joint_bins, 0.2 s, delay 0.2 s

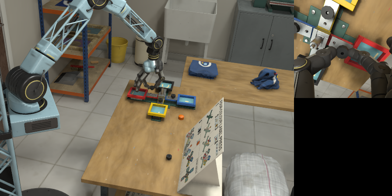R joints -24 43 -11 91 9 45 -158, 774 203 115, 3 -2 -100, -98 21 -3, 21, tips 0 -25 176, 30 95 176, 0 20 178, -30 95 176. Torso joints 544. Base. Camera -27 -1409 1117, 37 77 -52, 92 -39 7

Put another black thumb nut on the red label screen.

128 129 128 128 128 127 128 10 128 128 128 128 128 128 128 128 128 128 128 128 128 128 128 128
